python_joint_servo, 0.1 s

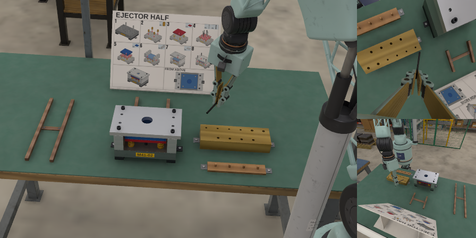R joints -14 38 114 3 20 -128, 752 180 102, 13 5 -99, 66 74 13, 5. Torso joints 163. Base. Camera -533 551 1069, 77 -14 -63, -14 -99 5
arm.servo_j([-0.236, 0.656, 1.988, 0.053, 0.356, -2.228])
arm.gripper.move(0.005)
torso.move(0.163)
base.move(0.000, 0.000, 0.000)

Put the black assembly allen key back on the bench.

arm.servo_j([-0.175, 0.686, 2.000, 0.048, 0.271, -2.246])
arm.gripper.move(0.000)
